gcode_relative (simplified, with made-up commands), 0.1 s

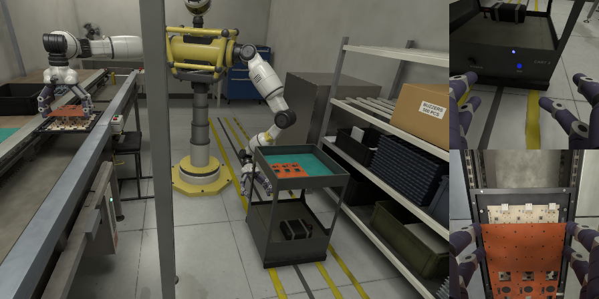R 846 -436 820, 5 0 -100, 44 -90 2, 170, tips 29 -99 236, 29 97 236, -29 97 236, -29 -99 235. L 304 550 168, 74 42 -52, 51 -86 4, 201, tips 29 115 234, 29 -112 234, -29 -112 234, -29 46 235. Camera 1899 677 1287, -87 -21 -44, -26 96 5

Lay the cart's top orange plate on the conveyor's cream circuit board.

T1 G91 G1 X0.0 Y0.0 Z0.0 A0.0 B0.0 C0.0 S155.3
